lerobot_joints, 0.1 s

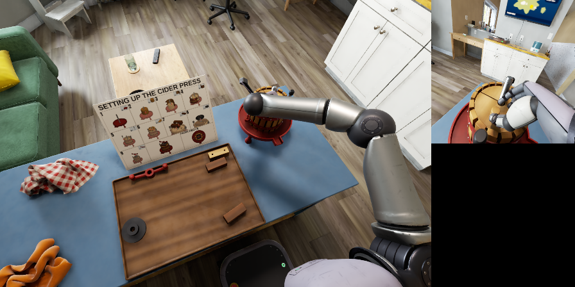R joints 111 18 51 72 70 83 -22, 661 -171 219, 56 -8 -83, -4 -100 7, 13, tips 13 21 104, 13 57 106, 5 37 62, -8 34 55. Torso joints 731. Base. Camera 208 200 850, 46 -18 -87, -36 -93 0
{"j1.pos": 111.5, "j2.pos": 17.9, "j3.pos": 50.8, "j4.pos": 72.4, "j5.pos": 69.9, "j6.pos": 83.1, "j7.pos": -21.8, "grip.pos": 16, "thumb_x.pos": 12.5, "thumb_y.pos": 21.2, "thumb_z.pos": 104.4, "index_x.pos": 13.0, "index_y.pos": 57.1, "index_z.pos": 105.7, "middle_x.pos": 5.1, "middle_y.pos": 36.5, "middle_z.pos": 62.5, "ring_x.pos": -8.3, "ring_y.pos": 34.0, "ring_z.pos": 55.4, "t1.pos": 730.8, "forward.pos": 0.0, "left.pos": 0.0, "turn_left.pos": 0.0}

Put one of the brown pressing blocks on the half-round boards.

{"j1.pos": 114.9, "j2.pos": 18.2, "j3.pos": 52.0, "j4.pos": 72.2, "j5.pos": 71.9, "j6.pos": 84.9, "j7.pos": -25.1, "grip.pos": 16, "thumb_x.pos": 12.4, "thumb_y.pos": 21.4, "thumb_z.pos": 104.4, "index_x.pos": 12.9, "index_y.pos": 57.6, "index_z.pos": 105.6, "middle_x.pos": 5.0, "middle_y.pos": 36.6, "middle_z.pos": 62.7, "ring_x.pos": -8.3, "ring_y.pos": 34.0, "ring_z.pos": 55.0, "t1.pos": 730.8, "forward.pos": 0.0, "left.pos": 0.0, "turn_left.pos": 0.0}
